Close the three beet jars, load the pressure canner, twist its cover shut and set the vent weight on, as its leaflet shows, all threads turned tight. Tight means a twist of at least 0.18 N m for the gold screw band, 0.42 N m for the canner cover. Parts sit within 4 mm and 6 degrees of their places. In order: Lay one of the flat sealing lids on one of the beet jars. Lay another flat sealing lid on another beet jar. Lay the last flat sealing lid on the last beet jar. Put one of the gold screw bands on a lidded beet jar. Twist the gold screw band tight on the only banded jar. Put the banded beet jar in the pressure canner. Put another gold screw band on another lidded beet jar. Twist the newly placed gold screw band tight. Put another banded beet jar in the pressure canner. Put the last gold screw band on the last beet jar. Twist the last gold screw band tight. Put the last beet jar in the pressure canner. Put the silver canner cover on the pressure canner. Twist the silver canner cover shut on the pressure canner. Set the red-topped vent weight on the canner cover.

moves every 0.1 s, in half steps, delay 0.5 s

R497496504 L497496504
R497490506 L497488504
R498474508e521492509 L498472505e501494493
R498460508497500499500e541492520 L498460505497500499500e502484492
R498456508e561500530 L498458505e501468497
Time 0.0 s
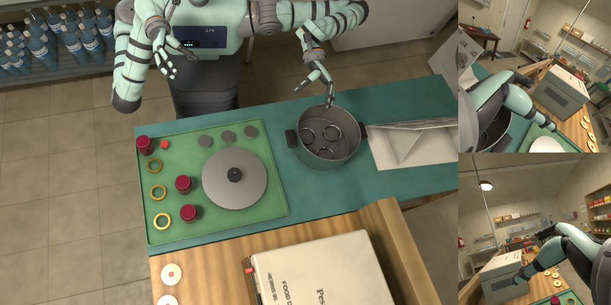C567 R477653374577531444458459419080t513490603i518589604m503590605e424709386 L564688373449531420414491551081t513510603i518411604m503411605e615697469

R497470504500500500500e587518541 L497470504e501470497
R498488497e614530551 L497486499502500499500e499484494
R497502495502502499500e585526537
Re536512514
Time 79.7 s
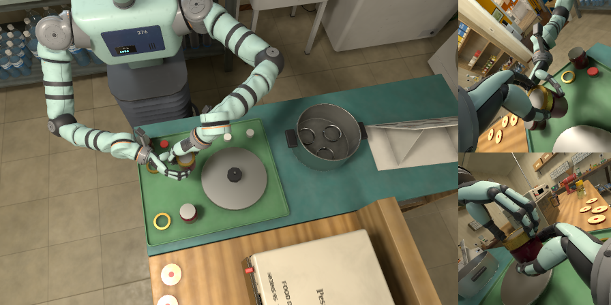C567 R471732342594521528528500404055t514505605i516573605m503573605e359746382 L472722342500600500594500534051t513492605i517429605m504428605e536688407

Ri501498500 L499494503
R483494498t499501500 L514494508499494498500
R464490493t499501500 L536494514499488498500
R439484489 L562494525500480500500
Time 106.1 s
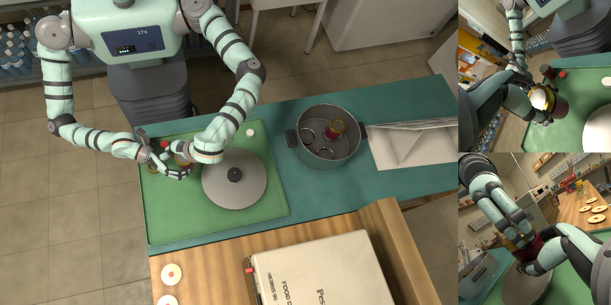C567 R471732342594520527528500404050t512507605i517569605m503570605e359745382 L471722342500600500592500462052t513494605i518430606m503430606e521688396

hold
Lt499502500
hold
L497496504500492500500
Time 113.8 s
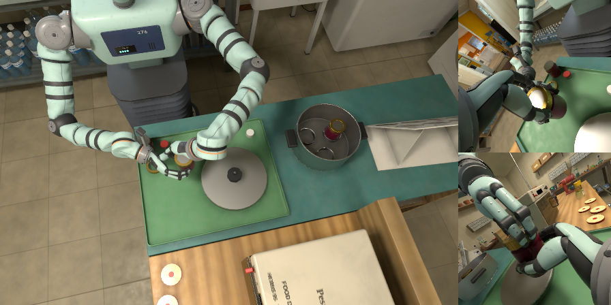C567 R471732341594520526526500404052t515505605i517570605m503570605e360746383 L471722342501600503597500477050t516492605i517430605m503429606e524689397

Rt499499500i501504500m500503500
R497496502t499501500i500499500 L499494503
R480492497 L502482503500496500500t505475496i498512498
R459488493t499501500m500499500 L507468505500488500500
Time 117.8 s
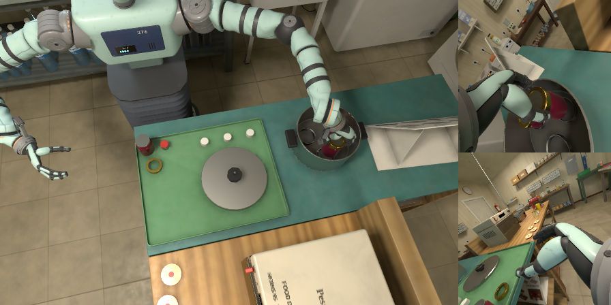C567 R379726339596528507507500400067t513500604i518579605m503579605e295719421 L599736361498600502400498505050t513493604i517431605m504429605e552682433

hold
hold
hold
L497506499504500500500
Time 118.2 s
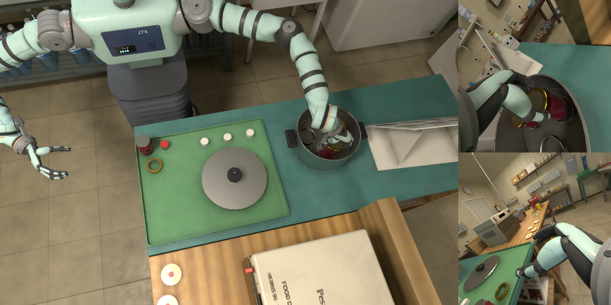C567 R379726339596528507507500400067t513500604i518579605m503579605e295719421 L599742361498600502400498503050t513493604i517431605m504429605e552685432

L497518495510500501500t501479497i500511499m500509499
L497526495510500501500t500481498i500509499m500508499
L497528499507500501500t500483498m500507499
L498524501t500485499i500508500
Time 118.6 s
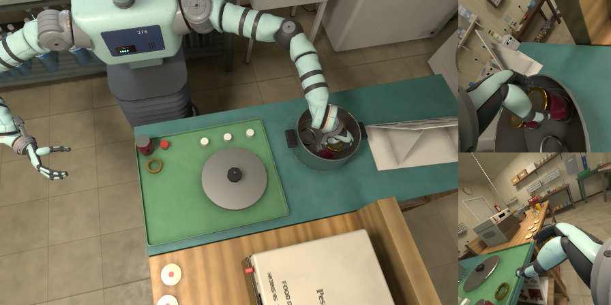C567 R379726339596528507507500400067t513500604i518579605m503579605e295719421 L599742361498600502400498503050t513493604i517431605m504429605e552685432

L499518503t500486499i500507500m500507499
L497510504
Lt500486499m500506499
Lt500487499i500506499
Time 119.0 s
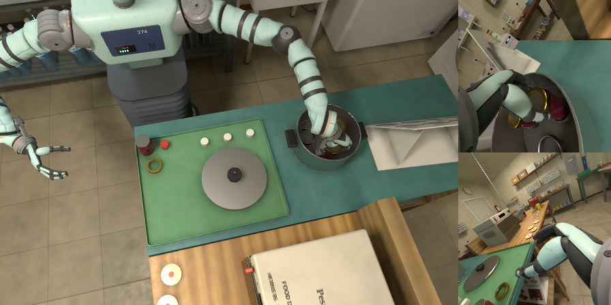C567 R379726339596528507507500400067t513500604i518579605m503579605e295719421 L599746360497600508400497503050t513493604i517431605m504429606e550688427

hold
Lt500490500i500504500m500504500
Lt500497500i500502500m500502500
Lt500501500i500499500m500499500
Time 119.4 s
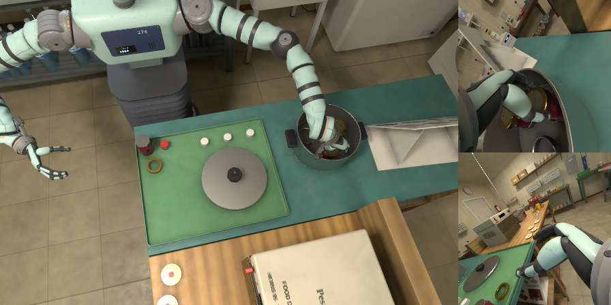C567 R379726339596528507507500400067t513500604i518579605m503579605e295719421 L599751360497600509400497503051t513493604i518431605m503429606e550690426

Lt500501500i500499500m500499500
Lt500501500i500498500m500498500
Lt500502500i500497500m500497500
Lt500505500i500493500m500494500
Lt500506500i500493500
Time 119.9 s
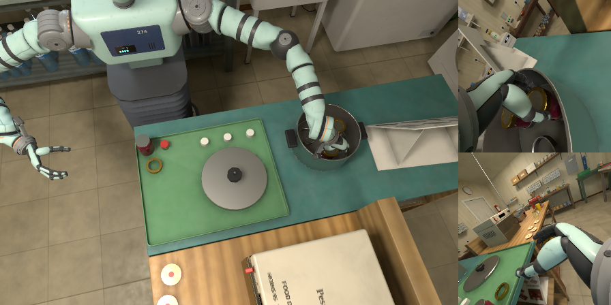C567 R379726339596528507507500400067t513500604i518579605m503579605e295719421 L599751360498600509400497503052t513494605i518430605m503428606e550690426

Lt500504500
Lt500501500
L499494503i500499500
L497476502
L491456500500504500500
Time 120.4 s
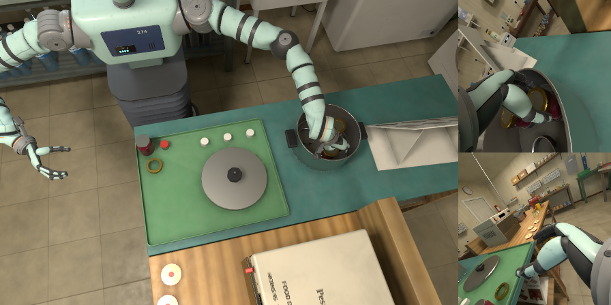C567 R379726339596528507507500400067t513500604i518579605m503579605e295719421 L599751360497600509400497503059t513497605i518426605m503425606e550690426

L464440502499520498500
L434432501497538499500
L408450499498542501500e514458549
L391474497498540501500
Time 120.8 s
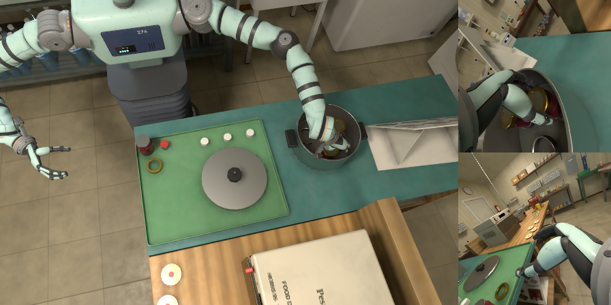C567 R379726339596528507507500400067t513500604i518579605m503579605e295719421 L599751360497600509400497503067t513501604i518421605m503421606e550690426

L385496496499538503500
L382508495499536503500
L383510497499536503500
L383512497499538503500
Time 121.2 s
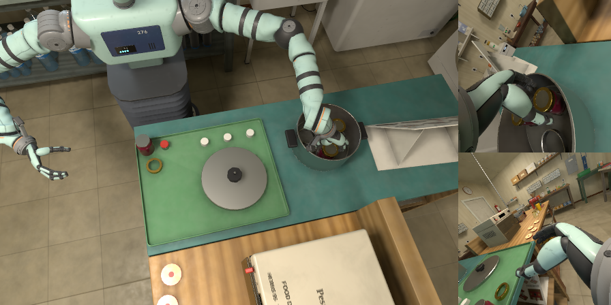C567 R379726339596528507507500400067t513500604i518579605m503579605e296719421 L591740360500600508402498518067t513501605i518421605m503421606e552683434

L383512497499538503500
L382512498499536503500e493502479
L382514498499536503500e490504474
L383512497499538503500e490508466
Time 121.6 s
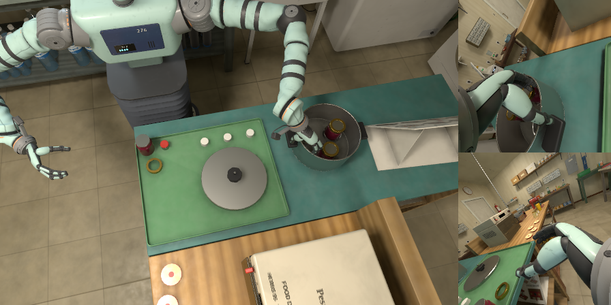C567 R379726339596527507507500400067t513500604i518579605m503579605e296719421 L566738358503600507411499546067t513501605i518421605m503421606e554679440

L383512497500538504500
L382510495499538503500
L383514497499538503500
L384512498497536504500
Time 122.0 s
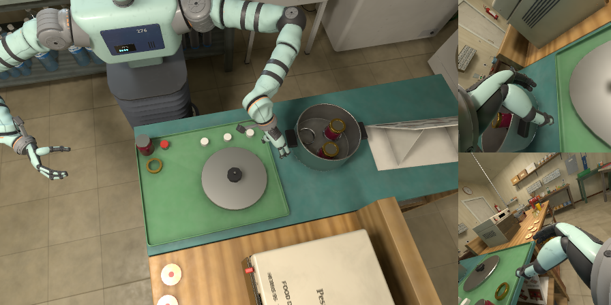C567 R379726339596528507507500400067t513500604i518579605m503579605e296719421 L541741357504600505427499569067t513501605i518421605m503421606e553679438

L386512497497536504500
L385512496499538503500
L386512497499538503500e459518440
L386512497499536503500
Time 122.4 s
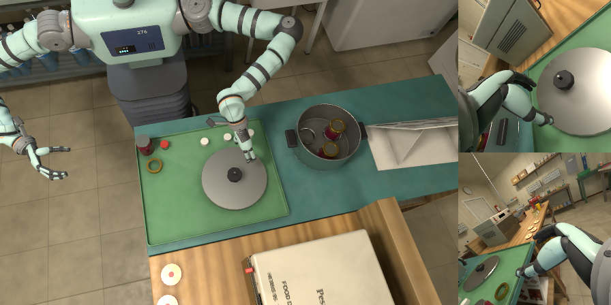C567 R379726339596528507507500400067t513500604i518579605m503579605e295719421 L515744356504600503450499587067t513501605i518421605m503421606e550681430

L386510497499536503500
L386510497500538504500
L388510496500538504500
L390514495497536504500
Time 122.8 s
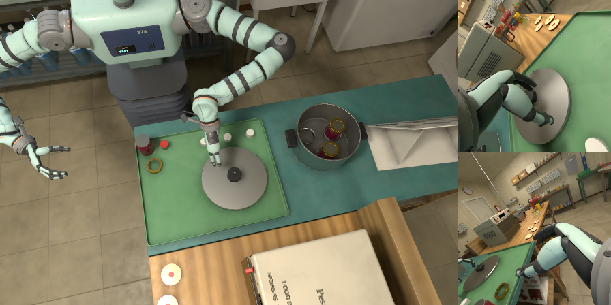C567 R379726339596528507507500400067t513500604i518579605m503579605e295719421 L490747354504600501476499597067t513501605i518421605m503421606e544686417

L398522498497534504500
L412530499499532503500
R502496503 L446536498499524503500
L478536501499514503500
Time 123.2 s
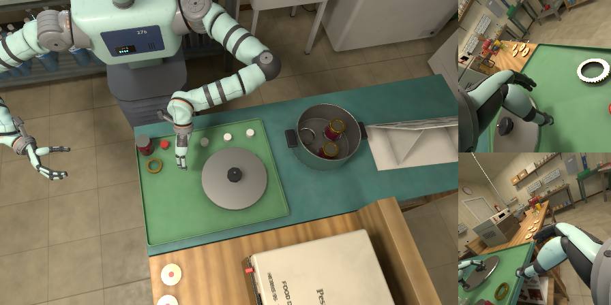C567 R379726339596528507507500400067t513500604i518579605m503579605e295719421 L464750353502600501505499600067t513501605i518421605m503421606e533691404

L497520502499506503500
L501504502
hold
hold
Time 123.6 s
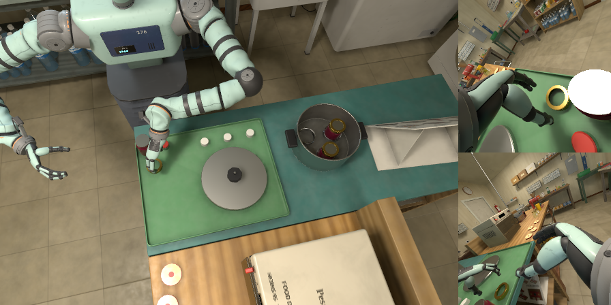C567 R379726339596528507507500400067t513500604i518579605m503579605e295719421 L441756352501600500531499595067t513501605i518421605m503421606e519698394

hold
hold
L505498502
hold
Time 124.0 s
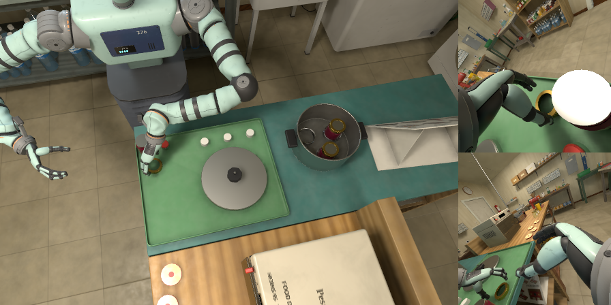C567 R379726339596528507507500400067t513500604i518579605m503579605e295719421 L438761352500600500537500593067t513501605i518421605m503421606e517703394

L504496503
hold
hold
hold
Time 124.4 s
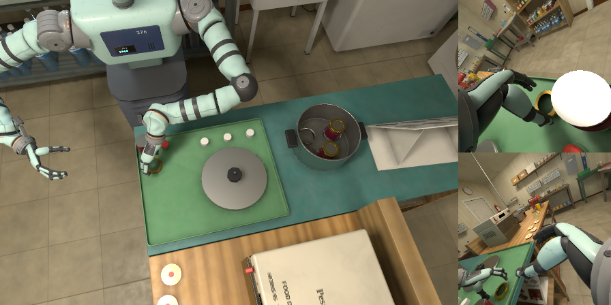C567 R379726339596527507507500400067t513500604i518579605m503579605e295719421 L438761352500600500537500593067t513501605i518421605m503421606e517703394

L501512502e495504498
L500528504
L500532504
L502528503
L504516503
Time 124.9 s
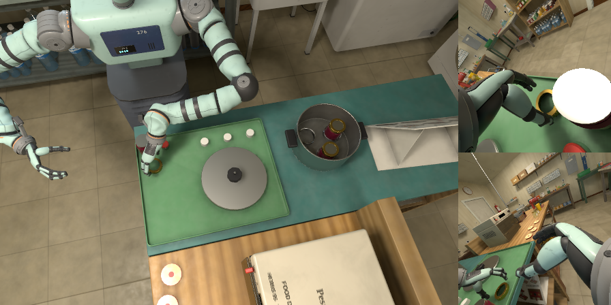C567 R379726339596527507507500400067t513500604i518579605m503579605e295719421 L438761352500600500537500593067t513501605i518421605m503421606e518703394

hold
hold
hold
Lt500495500i500506500m500504500
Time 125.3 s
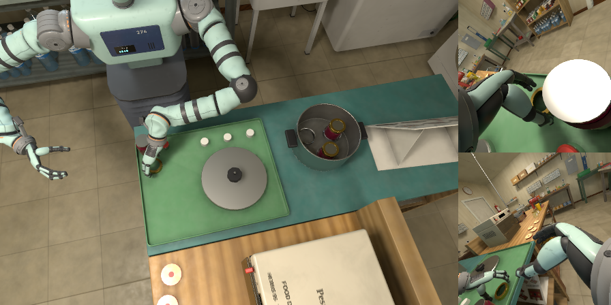C567 R379726339596527507507500400067t513500604i518579605m503579605e295719421 L438766352500600500537500593067t513501605i518421605m503421606e517705394

hold
Lt500495500m500504500
Lt500495500i500505500m500505500
Lt500495500i500505500m500505500
Lt500499500i500501500m500505499
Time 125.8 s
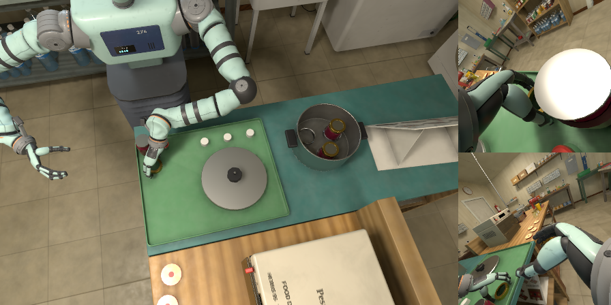C567 R379726339596527507507500400067t513500604i518579605m503579605e295719421 L438768352500600500537500593067t513501605i518421605m503421606e517707395

Lt500501500m500505499
Lt500495500i500503500m500501499
Lt500486500i500508500m500502500
Lt501478498i500513499m500504499
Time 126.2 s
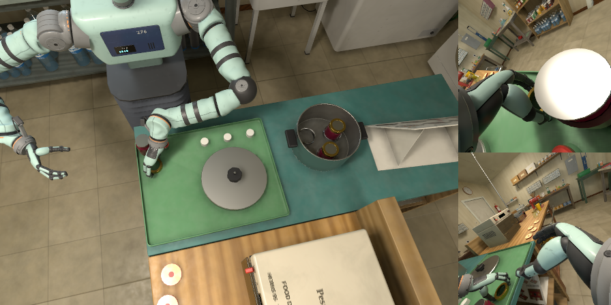C567 R379726339596527507507500400067t513500604i518579605m503579605e295719421 L438768352500600500537500593055t513495605i518428605m503427606e517707395

L501488502t501479498m500506499
L501472502i499514499m500507499
L501448502
L500422504
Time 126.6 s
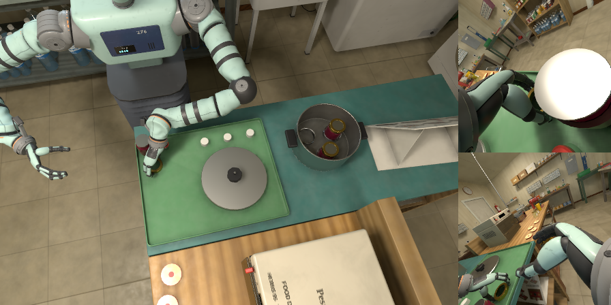C567 R379726339596527507507500400067t513500604i518579605m503579605e295719421 L438768352500600500537500593054t513496604i518429605m503429605e517707395

L499410507500494500500
L495408512500482500500
L492422518500464500500e471430484
L488444527502446499500
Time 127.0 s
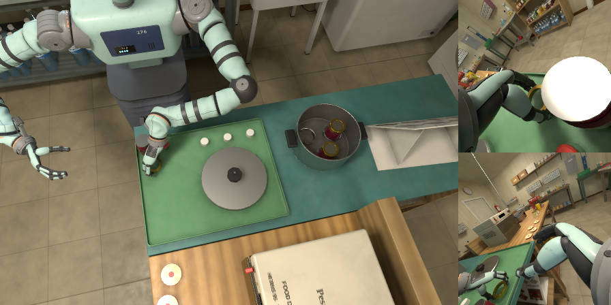C567 R379726339596527507507500400067t513500604i518579605m503579605e295719421 L438765352500600500537500593052t513493605i518429605m503429605e517705394

L484466537502436499500
L479484544500432500500
L476498550499432498500
L473510554499436498500
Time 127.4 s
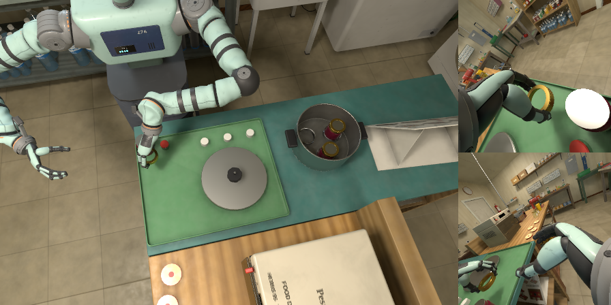C567 R379726339596527507507500400067t513500604i518579605m503579605e295719421 L438746354500600500527500596051t513493605i518429605m503429605e517693393

L478518547501450497500e401450499
L490520526502468499500e430458505
L498514513500482500500e458470507
L503504505e481488504
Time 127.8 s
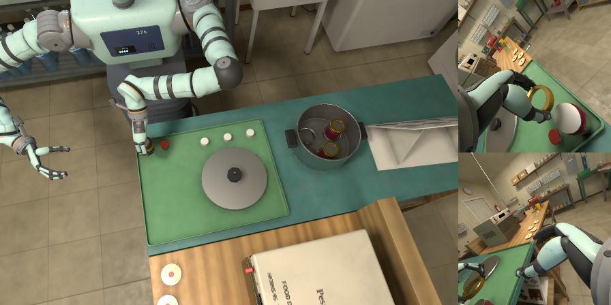C567 R379726339596527507507500400067t513500604i518579605m503579605e295719421 L433740362499600500479500598051t513493605i518429605m503429605e504679389

Le494496501
hold
hold
L499504503
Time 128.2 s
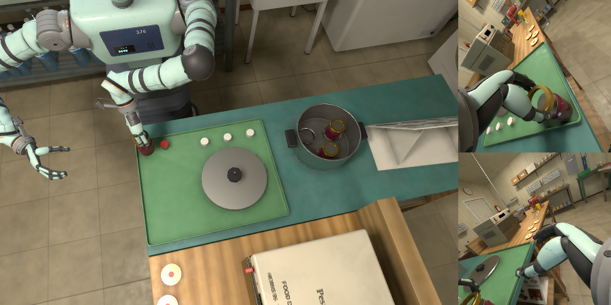C567 R379726339596527507507500400067t513500604i518579605m503579605e295719421 L429744369500600500449500586051t513493605i518429605m503429605e484667388

L499512503
L501518502
L503522501
L501520502
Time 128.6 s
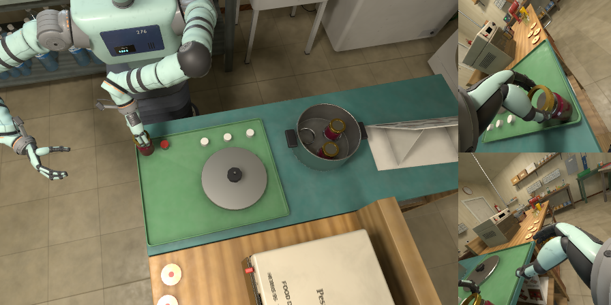C567 R379726339596528507507500400067t513500604i518579605m503579605e295719421 L430745369500600500447500585051t513493605i518429605m503429605e482665389

L502514503
L502510503500508500500
L500508504500520500500
L502506503500534500500
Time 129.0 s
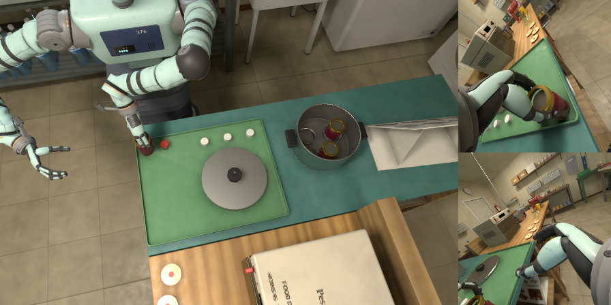C567 R379726339596527507507500400067t513500604i518579605m503579605e296719421 L429748369500600500447500585051t513493605i518429605m503429605e481667388

L502506503501548502500
L500506504501564502500
L502506503500578500500
L502506503502588499500
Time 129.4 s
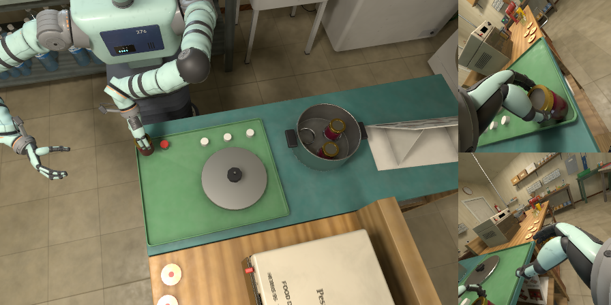C567 R379726339596527507507500400067t513500604i518579605m503579605e296719421 L429751369500600500451500587051t512493605i518429605m503429605e481669387

L502506503502596499500
L503506505501602502500
L503506505501604502500
L503506505501604502500
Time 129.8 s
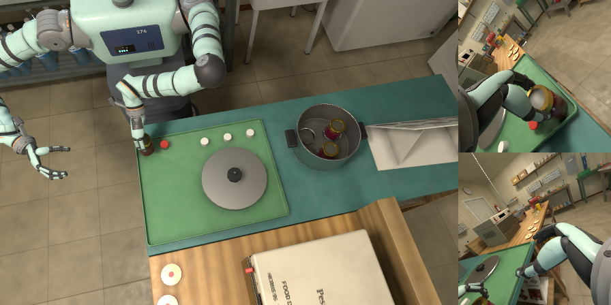C567 R379726339596527507507500400067t513500604i518579605m503579605e296719421 L429751369500600500491500600051t512493605i517429605m503429605e492675387

L505506504501604502500
L504506503501602502500
L504504500501600502500
L503504501501602502500
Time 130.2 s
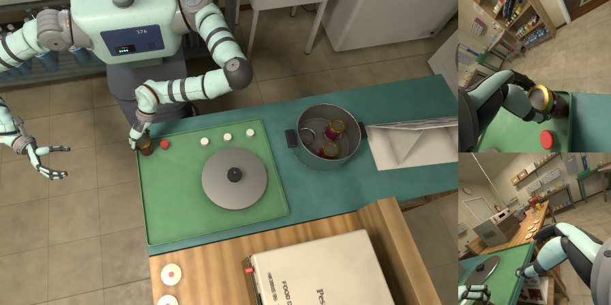C567 R379726339596527507507500400067t513500604i518579605m503579605e296719421 L429752370501600500560499580051t512493605i517429605m503429605e511682391

L504506503503604501500
L504506503503594501500
L501506502501578502500
L502506503501558502500
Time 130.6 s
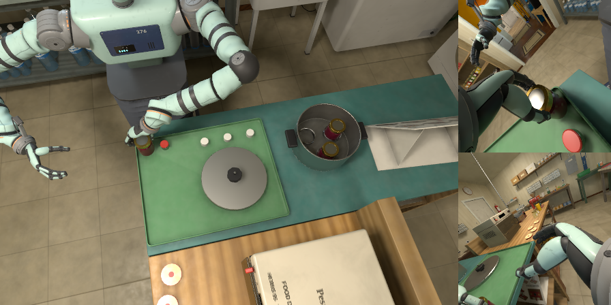C567 R379726339596527507507500400067t513500604i518579605m503579605e296719421 L429752370502600499599498515051t512493605i518429605m503429605e516678394

L502506503500540500500
L502506503500524500500
hold
hold
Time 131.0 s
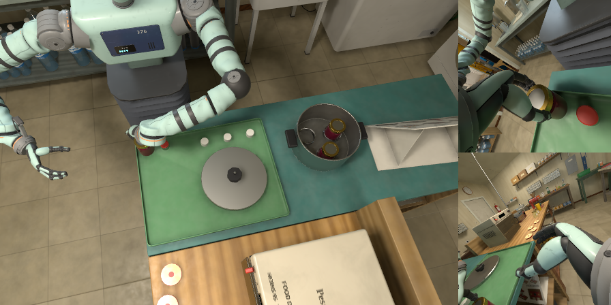C567 R379726339596528507507500400067t513500604i518579605m503579605e296719421 L430752370501600500584499445051t513493605i518429605m503429605e511693390

Rt500497500i500503500m500503500 L504482500
Rt500494500i500506500m500506500 L510456497
Rt500495500i500505500 L528432484
L547422474500492500500e528470509
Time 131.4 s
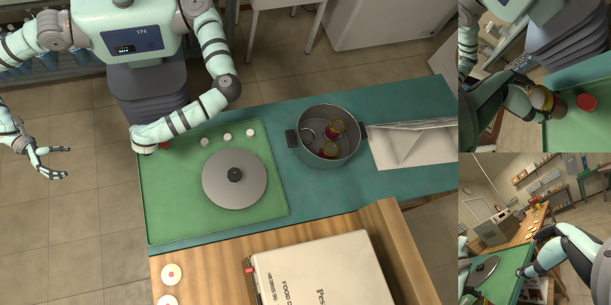C567 R379726339596528507507500400067t513500604i518579605m503579605e296719421 L430752370500600500567500426051t513494604i518430605m503429605e504696388

L547438474500460500500
L540462477500428500500
L537474479500412500500
L535476480500410500500
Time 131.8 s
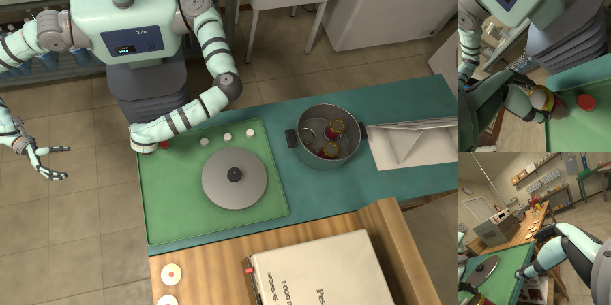C567 R379726339596527507507500400075t512495605i518584605m503583606e295719421 L431746368500600500567500425051t513493605i518430605m503429605e505694388

L533478481500410500500
R504498503 L533480481500410500500e543446540
R522498502500498500500 L533482481498410501500e531434540
R544496501500496500500 L531482482498410501500m501506500e515428535
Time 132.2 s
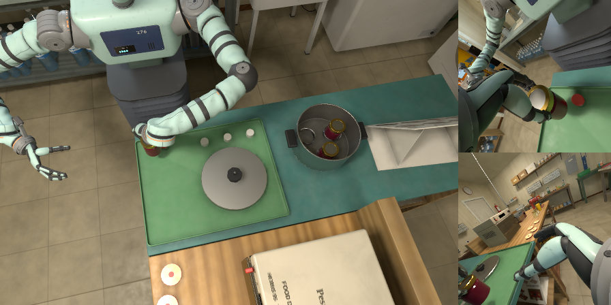C567 R379726339596527507507500400078t512494604i518585605m503585605e295719421 L441735362501600500590499456051t513493605i518430605m503429605e516688392

R574498497499494498500 L531482482498410501500
R600500494501494497500 L531482482500410500500
R612498492501492497500 L531480482500410500500
R613498494499490498500e547486407 L531482482499408498500
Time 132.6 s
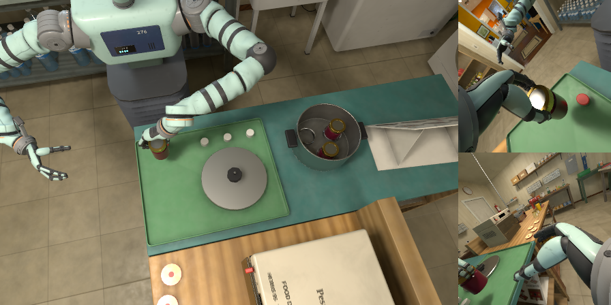C567 R380727339596527507507500400078t512494604i518585605m503585605e295719421 L448732357501600501597499524051t513493605i518430605m503429605e528679402

R614498495499490498500e564542423 L530482481499408498500
R615496497501492497500e581578436 L529480482499410498500
R616496494501492497500e593578441 L529480482498410497500
R616498494499492498500e600562446 L531482482498408497500
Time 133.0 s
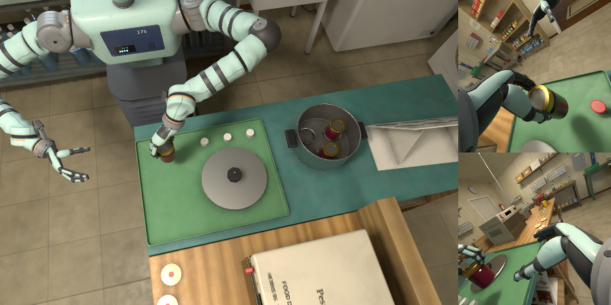C567 R398727338596526512512500401078t512494604i518585605m503585605e299715409 L455729353500600501559499580052t513493605i518430605m504429606e529663408

R615502500499492498500e602552452 L531480482500408496500
R610504505501492497500e598542461 L531480482500410496500
R602508509501494497500e593538473 L530482483500412496500
R593508514500496500500 L526482485501420497500
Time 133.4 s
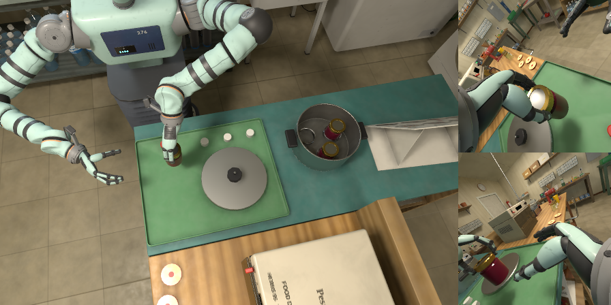C567 R423727336595523519520500402078t512494604i518585605m503585605e312722392 L461726348498600501494499600052t513493605i518430605m504429606e521653407

R588512522 L519484489501438497500
R583514525 L513488495500458496500
R567512522 L506492499499478498500
R547508517
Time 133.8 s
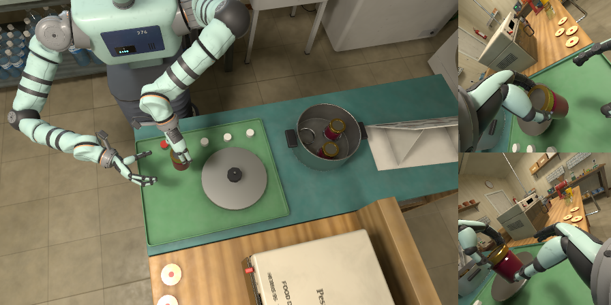C567 R448728336594521526527500404078t512494604i518585605m503585605e334733381 L468723344499600500431499573052t513493605i518430606m504429606e506645404

R524502510
R507498505
L499494503
hold
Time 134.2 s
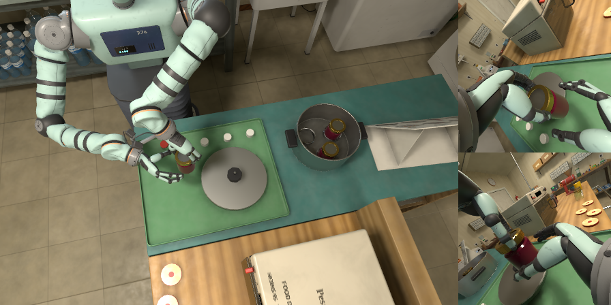C567 R466731340594521528529500404078t512494604i518585605m503585605e352741380 L472721341500600500408500538052t513493605i518430606m504429606e494643402

hold
hold
hold
Rt500505500i500495500m500496500
